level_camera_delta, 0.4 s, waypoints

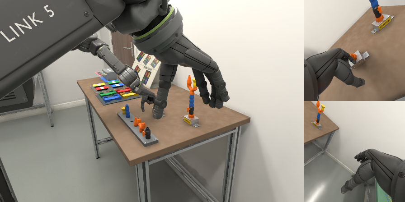R 48 127 292, 0 100 0, 89 0 45, 81, tips 13 -10 103, 18 89 104, 3 89 105, -11 90 102, -24 88 86. L -29 398 907, 0 100 0, -85 0 -52, 36, tips 13 -3 104, 13 -66 106, 6 -37 63, -8 -34 55, -18 -33 50. Base. Camera 439, -2 37 93, 100 4 0

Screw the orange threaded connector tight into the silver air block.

R500500500500500500500 L501501522500500500505t500500500i499489499m500500500r500500500l500500500 B500500500
